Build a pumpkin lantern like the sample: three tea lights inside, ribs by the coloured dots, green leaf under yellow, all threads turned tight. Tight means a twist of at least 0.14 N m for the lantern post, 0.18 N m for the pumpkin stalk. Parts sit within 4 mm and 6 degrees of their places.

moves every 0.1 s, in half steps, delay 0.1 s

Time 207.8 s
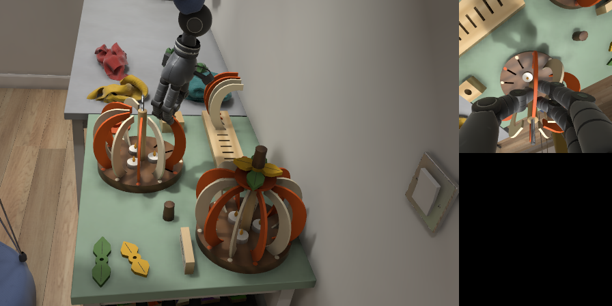C535 R479662512482598502458494410000t500488676i515510678m485510678e449510431

R498508502e514530486
R498506502e512526487
hold
hold
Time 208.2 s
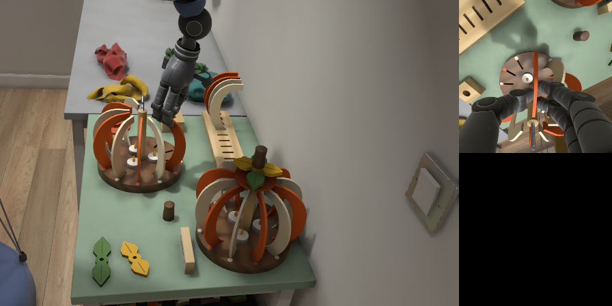C535 R479664512482598502458494410000t500488676i515510678m485510678e451515428

hold
hold
R498504502e509520493
R500512502e514532488
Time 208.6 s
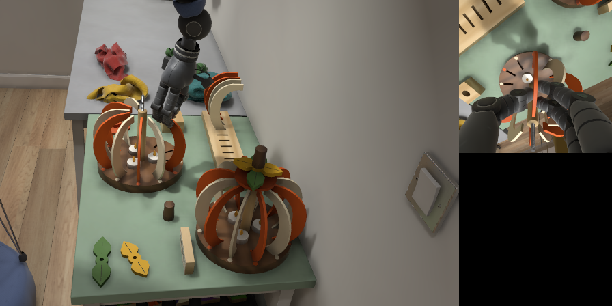C535 R479664512482598502458494410000t500488676i515510678m485510678e451516428

R500516500500502500500e514536486
R500512500e512532487
R498506502
hold
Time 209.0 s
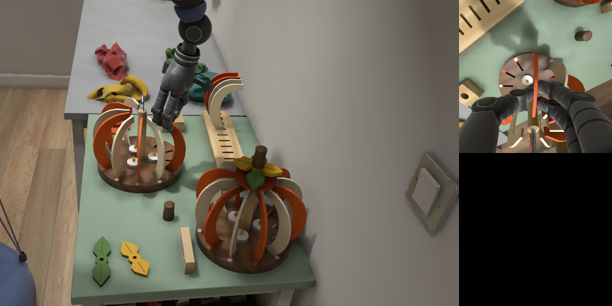C535 R480667512482598502457494410000t500488676i515510678m485510678e454521426

hold
hold
Rt500519491i500485493m500485493
Rt500507497i500495498m500495498e505514493
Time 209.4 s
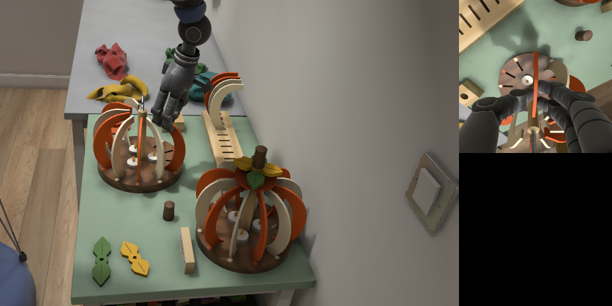C535 R480668512482598502457494410000t500488676i515510678m485510678e454522425

Rt500499500i500501500m500501500e507522489
Rt500498500i500502500m500502500
Rt500497500i500503500m500503500
Rt500497500i500503500m500503500
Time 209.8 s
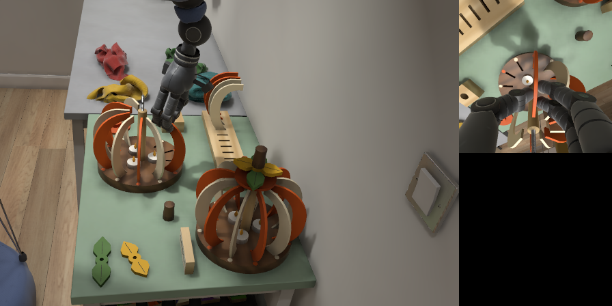C535 R480668512482598502457494410004t500486676i515512678m485512678e455524424

Rt500497500
Rt500499500
Rt500501500
R498494502e503512492
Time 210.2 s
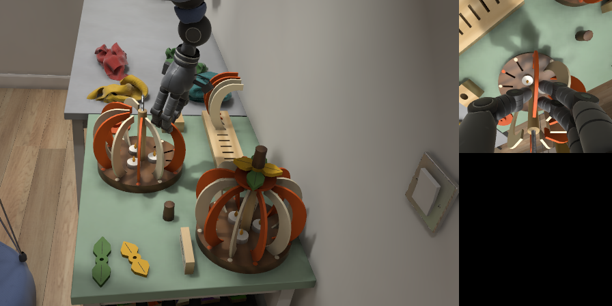C535 R479668512482598502457494410009t500483676i515514678m485514678e455524424

R498490502e506522487
R494478503t500499500i500502500m500502500e504524480
R489464507e501516478
R488450515500506500500m500502500e496500485
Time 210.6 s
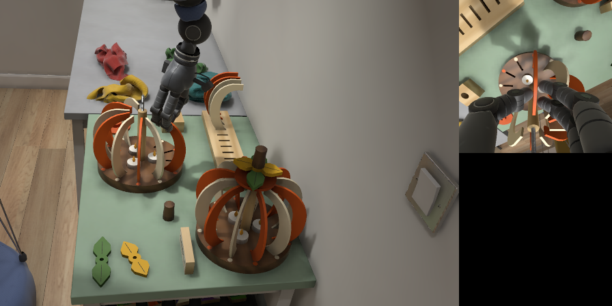C535 R479667512482598502457494410008t500484676i515515678m485514678e455527421

R493442523500516500500t500499501e495490493
R506450537500534500500
R520464551500554500500
R538482567500574502500t500499500
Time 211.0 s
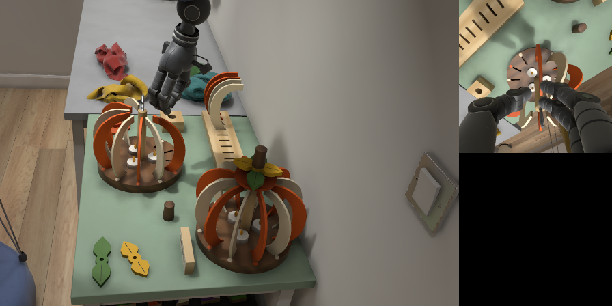C535 R479655517483598505445495416012t500482677i515516678m485517678e454526419

R553494581500590502500
R558504586500598502500e526548535
R558506588500602500500
R558504590500602500500
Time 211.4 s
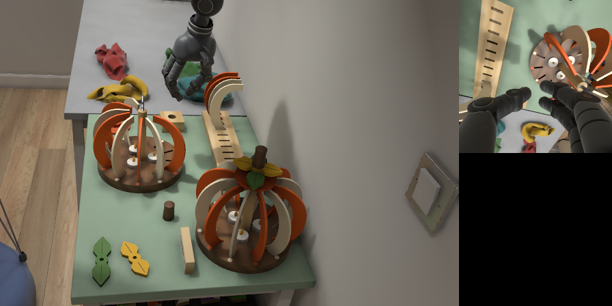C535 R489654532487598514407493464013t500481677i515517678m485517678e458534425

R558506590502602500500
R560506588502602498500e523546561
R560508590500604498500e521540577
R558506590500602498500e518536589
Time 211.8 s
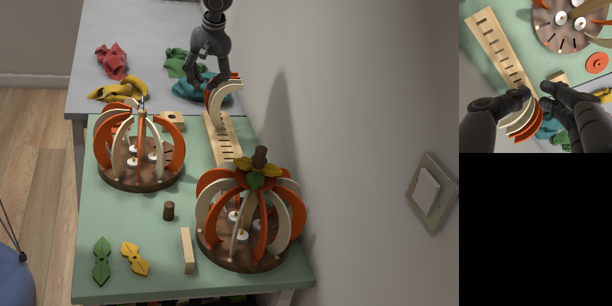C535 R501656549497598519405492529013t500481677i515517678m485517678e464543437

R556506589502600498500e514534600
R551506579502588498500e506518599
R542506566500572498500
R529502546500552498500
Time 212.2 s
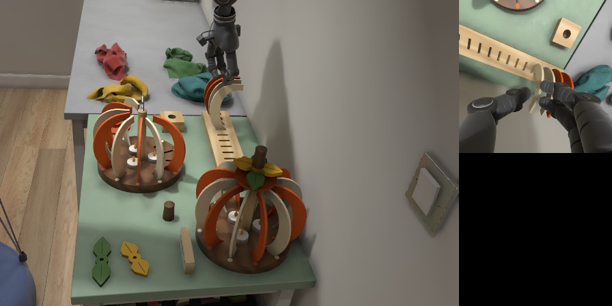C535 R516658569511598515455491589013t500481677i515517678m485517678e466549457

R517502530500534498500
R507500513500516498500
hold
hold
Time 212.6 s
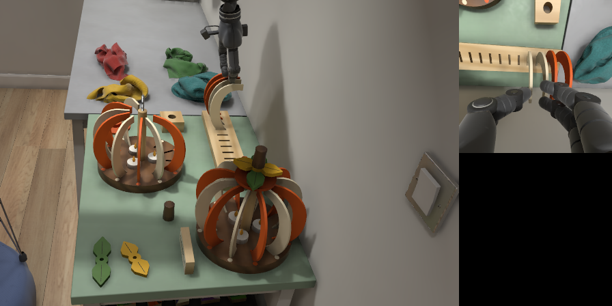C535 R521659575515598511481492598013t500481677i515517678m485517678e466551468

R498498502500500498500
hold
hold
R498502500
